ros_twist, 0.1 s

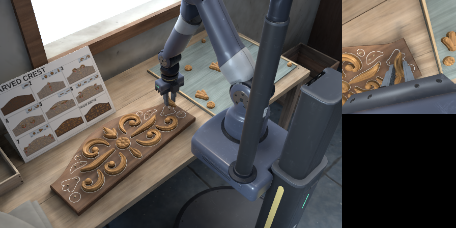R 412 36 83, -1 0 -100, -11 -99 0, 23. Base. Camera -435 801 1136, 53 -48 -70, -67 -74 0

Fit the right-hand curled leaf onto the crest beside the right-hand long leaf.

twist: {linear: {x: 0.057, y: 0.096, z: 0.003}, angular: {x: 0.02, y: -0.02, z: -1.36}}
gripper: {position: 0.000}
cmd_vel: {linear: {x: 0.000, y: 0.000}, angular: {z: 0.00}}
